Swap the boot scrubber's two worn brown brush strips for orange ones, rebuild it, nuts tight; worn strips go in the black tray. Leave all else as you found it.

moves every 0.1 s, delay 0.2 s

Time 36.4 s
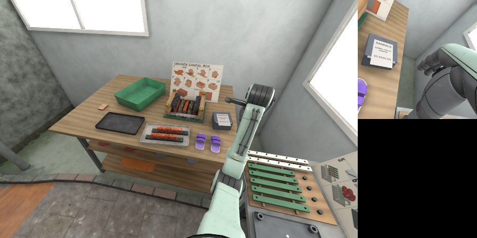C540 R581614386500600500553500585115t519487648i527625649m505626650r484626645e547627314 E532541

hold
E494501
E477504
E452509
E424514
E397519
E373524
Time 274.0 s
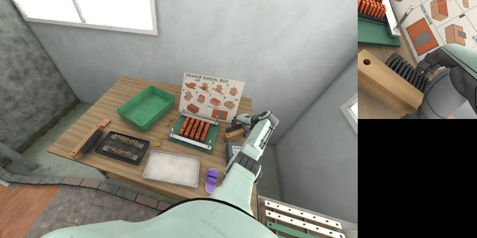C547 R604686405509600504463500593090t519501648i531610650m508611650r486549579e561621310 E528548

hold
Rt500505500i500496500m500496500
Rt500506500i500495500m500495500
Rt500506500i500495500m500495500
Rt500506500i500494500m500495500
Rt500506500i500495500m500495500
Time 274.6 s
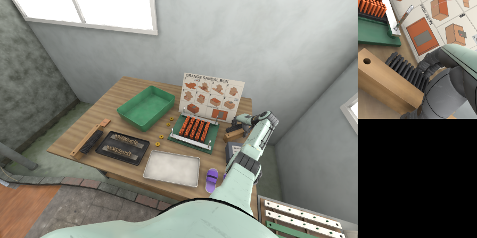C547 R604686405509599504463500593082t519506648i531606650m508607650r486549579e561621310 E528548

Rt500506500i500495500m500495500
Rt500505500i500495500m500495500
Rt500505500i500495500m500495500
Rt500499500i500499500m500495500
Rt501506500i499498500m500498500
Rt501517499i499493500m500495499r500500497
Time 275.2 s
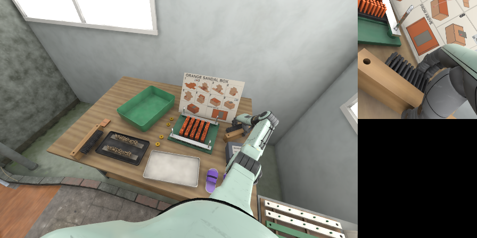C547 R604686405509599504463500593069t519511648i531599650m508598650r486549579e561621310 E528548

Rt502527497i499489499m500491498
Rt502527497i499488499m500489498r500500496
Rt502527496i499486498m500487497r500500497
Rr500500497
Rr500500497
Rt501527496i499486499r500501497
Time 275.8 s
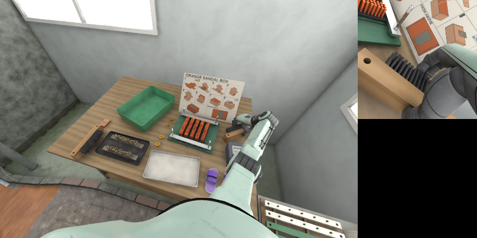C547 R604686405509599504463500593065t519514649i531599650m508599650r486549575e561621310 E528548

R500493500
R500481500r500501497
R499464500
R497449499500499500500r500501497
R485449498500493500500
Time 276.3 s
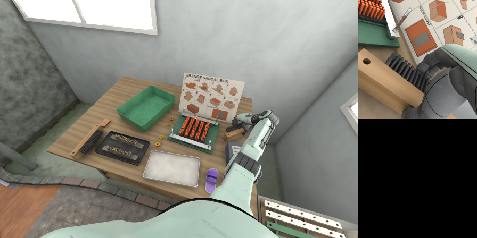C547 R604681405509599504463500593065t519514649i531598650m508599649r486550571e560622309 E528548

R466461496500484500500
R450474494499477500500m499487498r500501499
R442482493499474500500
R440485492499473501500
R440487491499472501500
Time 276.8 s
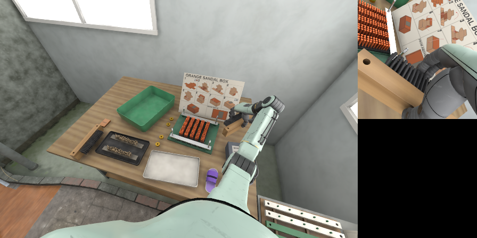C547 R588660403509599507440500580065t519514649i531598650m508599650r486551568e555625311 E528548

R442487492499473501500
R444488493499474501500
R456495495499480501500
R476506497499489501500
R491510498500495501500
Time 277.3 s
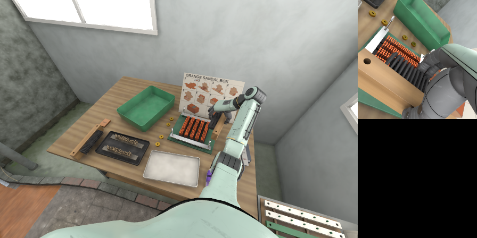C547 R559654399506599510411501546065t519514649i531598650m508599650r486551568e547627314 E528548

hold
R500500500
hold
hold
R499500499500501500500
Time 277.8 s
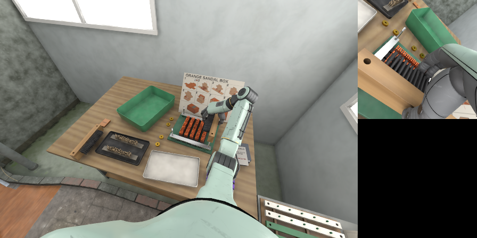C547 R553656398504599510407500536065t519514649i531598650m508599650r486551568e544628314 E528548

hold
R500501499
R500501500
R500502500
R500501500
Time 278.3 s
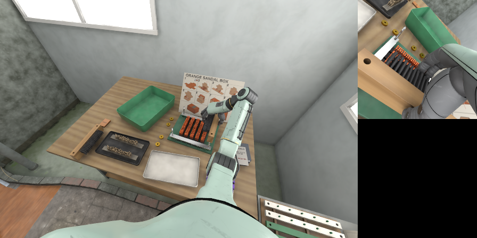C547 R553657398504599510407500537065t519514649i531598650m508599650r486551568e544629314 E528548

R499500500
R499500499
hold
R500500498
R500500499
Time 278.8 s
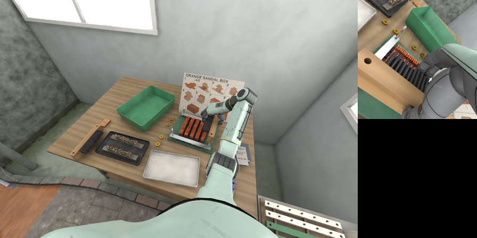C547 R552658398504599510407500537065t519514649i531598650m508599650r486551568e544629313 E528548

R501501500
R501501500
R500501500
hold
R499500500
